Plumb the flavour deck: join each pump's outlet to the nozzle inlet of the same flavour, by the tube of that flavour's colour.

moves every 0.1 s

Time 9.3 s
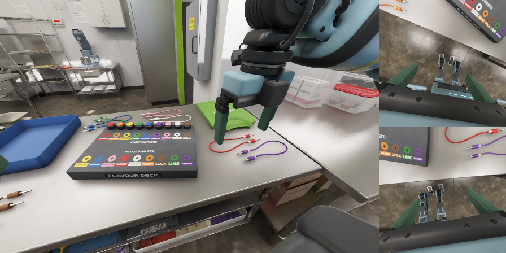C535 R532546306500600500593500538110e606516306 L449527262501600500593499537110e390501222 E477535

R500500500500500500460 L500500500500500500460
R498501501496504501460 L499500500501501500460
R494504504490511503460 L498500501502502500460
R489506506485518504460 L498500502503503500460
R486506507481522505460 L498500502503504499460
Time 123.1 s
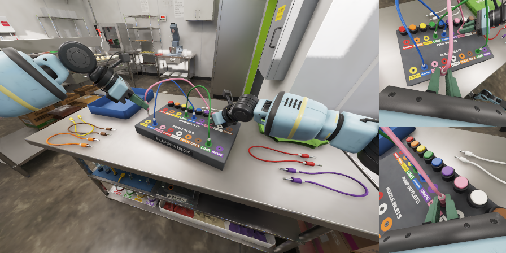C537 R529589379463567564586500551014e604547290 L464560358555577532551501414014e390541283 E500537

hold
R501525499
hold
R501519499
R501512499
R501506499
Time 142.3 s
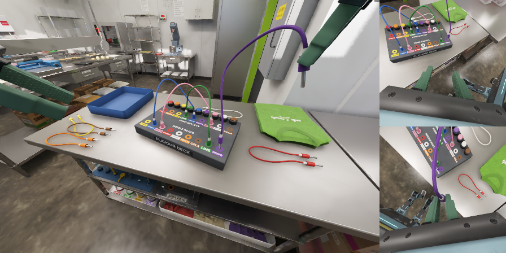C537 R551513311481596520573500569014e616502263 L455527297562571533547500412046e366532249 E500537

R462493503505484506500
R467493503504486506500
R471495503504488505500
R475495502504489505500e489505513
R478496502503491504500
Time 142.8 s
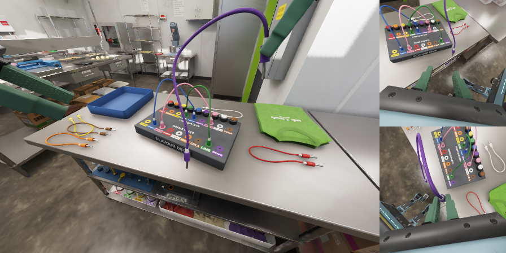C537 R534509313467592521554500584014e609502270 L455527297562571533547500412046e366532249 E500537

R482497502502493503500
R487497501502495503500
R493498500501497502500
hold
hold
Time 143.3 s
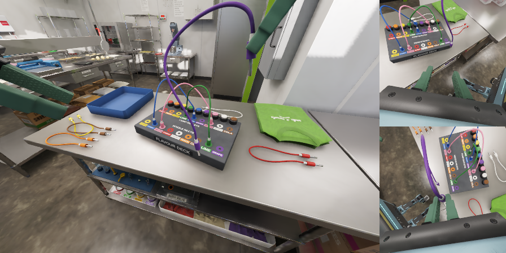C537 R529508313463591521548500588014e606503272 L455527297562571533547500412046e365532249 E500537

hold
hold
hold
hold
hold
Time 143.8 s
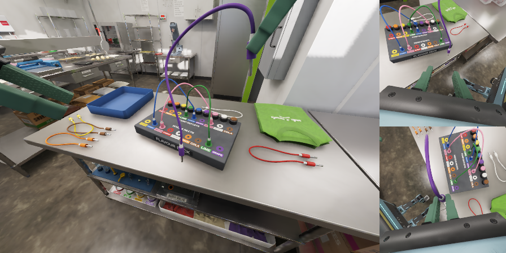C537 R529508313463591521548500588014e606503272 L455527297562571533547500412046e366532249 E500537

hold
hold
hold
hold
hold
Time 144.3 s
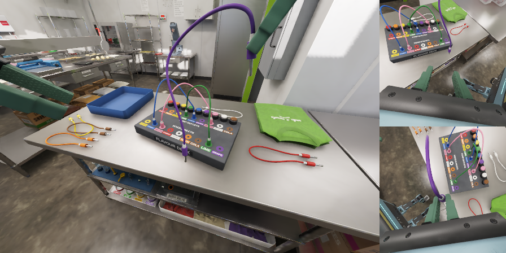C537 R529508313463591521548500588014e606503272 L455527297562571533547500412046e365532249 E500537

hold
hold
hold
hold
hold
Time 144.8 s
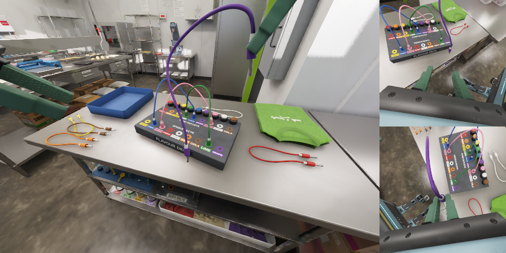C537 R529508313463591521548500588014e606503272 L455527297562571533547500412046e365532249 E500537

hold
hold
hold
hold
hold
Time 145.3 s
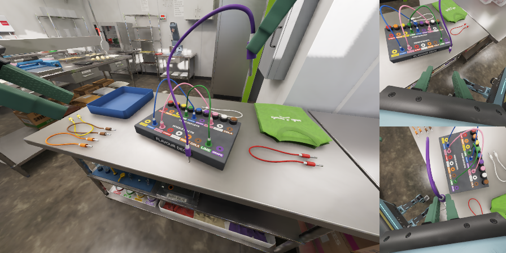C537 R529508313463591521548500588014e606503272 L455527297562571533547500412046e365532249 E500537

hold
hold
hold
hold
hold
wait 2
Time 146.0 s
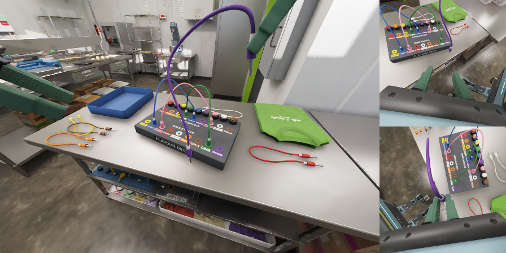C537 R529508313463591521548500588014e606503272 L455527297562571533547500412046e365532249 E500537

hold
hold
L508510501498500500500
L517520503497500501500
L523528504496500501500
L526532505496499501500
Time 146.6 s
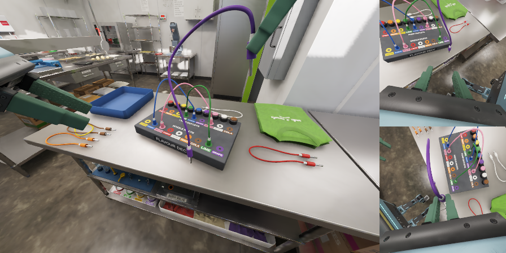C537 R529508313463591521548500588014e606503272 L462534298562573530547497412046e367533253 E500537

L529536505496499501500e509501518
L530538504496500501500e512500520
L531538505495500501500
L531538505495499500500
L530536506496499500500
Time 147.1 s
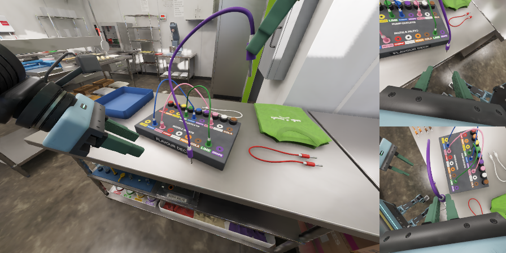C537 R529509313463591521548500588014e607503272 L476553301560576525547491412046e374535265 E500537

L528532507496499501500
L526526508496499501500
L524521508e519502520
L519516508498500500500
L514511507
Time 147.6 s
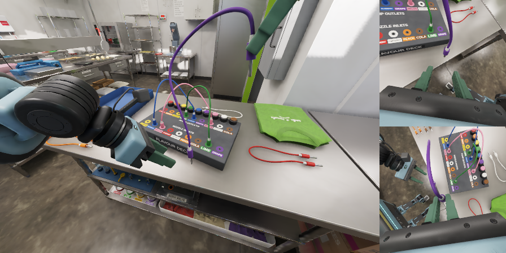C537 R529509313463591521548500588014e606503272 L492569305559578520549485414046e385538277 E500537

L507506504
hold
hold
hold
hold
L511503504499500500500
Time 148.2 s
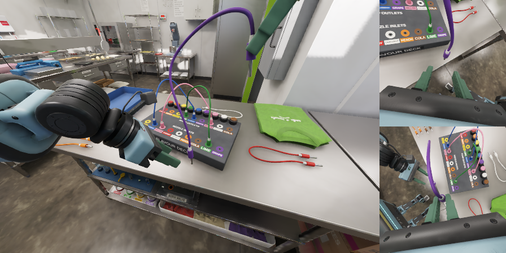C537 R529509313463591521548500588014e607503272 L494570306559578520549485414046e386538279 E500537

L521505509
L523506510498500499500
L519504509
L515502508
L512500506
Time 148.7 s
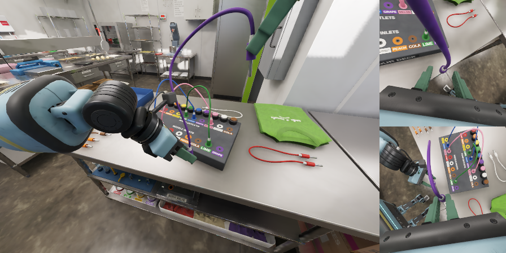C537 R529509313463591521548500588014e607503272 L504573311560578518548483414046e396539286 E500537

L507500504
hold
L500500500
hold
L500500499500500500460
L500500500500500500460
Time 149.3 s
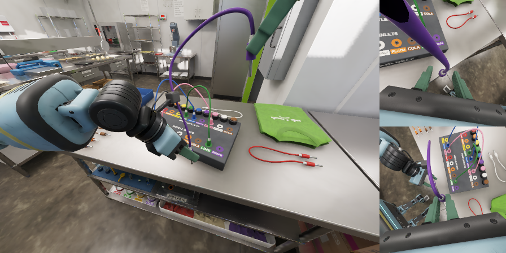C537 R529509313463591521548500588014e607503272 L506573311560578518548483414042e398539287 E500537

L500500500500500500460
L500500500500500500472
hold
hold
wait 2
R498504503501507500500 L495498504e496495497
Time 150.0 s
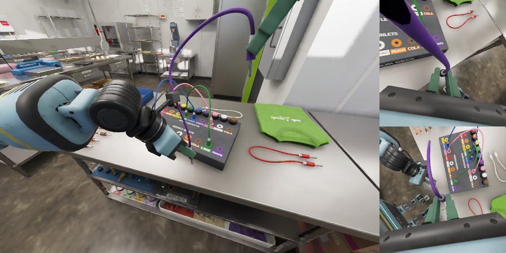C537 R529509313463591521548500588014e607503272 L506573311560578518549483414014e398539287 E500537

R496507507502515501500 L490497508501500501500e494496495
R495510510503520501500e499503503 L487497511
R494511511503523501500e497502504 L486497512501500501500
R494513512503526502500e495500504 L484496514502500501500
R494513512504527502500e492501506 L482496515502499501500
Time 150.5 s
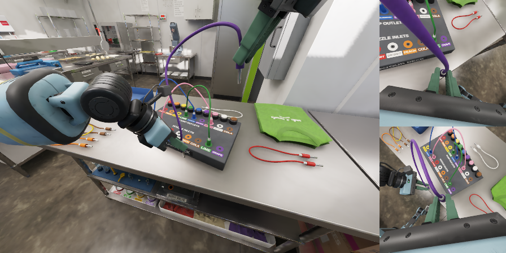C537 R527514318473589537578498563014e605503273 L499571317558579520549485414014e393538284 E500537

R494512512504527502500e489499506 L481495516502499501500
R494512512504527502500 L480495517
R494513512504527501500 L479495517502500501500
R494514512504527501500 L479495517502500502500
R493520516503526502500 L480495518502500502500
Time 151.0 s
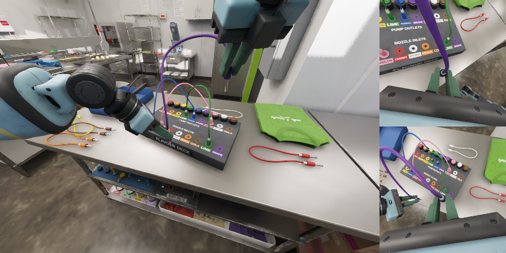C537 R524521325494585552599497517014e597501276 L488568326557579523550489414014e389539281 E500537

R492527520503524502500e478498509 L481495519502500501500
R490535526502518501500 L481495520502499501500
R489539529502511501500 L482495520502499502500
R489542531501508501500 L484495520
R489541531501506500500 L486494520502500501500
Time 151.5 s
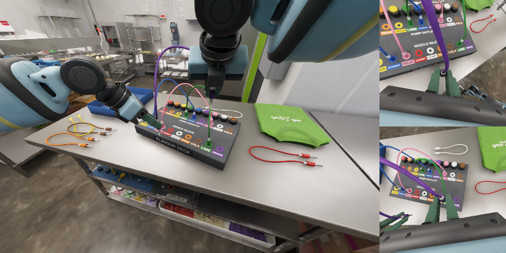C537 R518540339508583555599499486014e586506284 L478565337554580526550493414014e387539279 E500537

R488541530501505500500e480518515 L488494520502500501500
R489540530501505501500e479518514 L489494519502500501500
R492538533501505501500e479521514 L490494518502500501500
R495536537501504500500e480523513 L491495517
R500530541501503500500e481522511 L492495516501499501500
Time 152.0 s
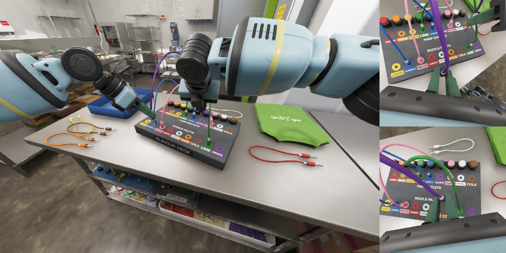C537 R513562358514583554597500476014e575517292 L472562347553580528550497414014e389539281 E500537

R505523543e483522510 L492496514
R509519540e486519508 L493497512502500501500
R510517536501500500500 L494496512
R508517529 L495497511
R506517523 L495498509
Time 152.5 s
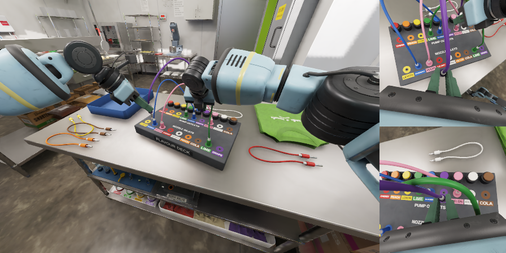C537 R517573378514582555597500474014e567528296 L469560354552580530550499414014e391538282 E500537

R505515518 L496498508501500501500
R504511513500500500500 L497498506
R502506507 L498498503
hold
R500500500
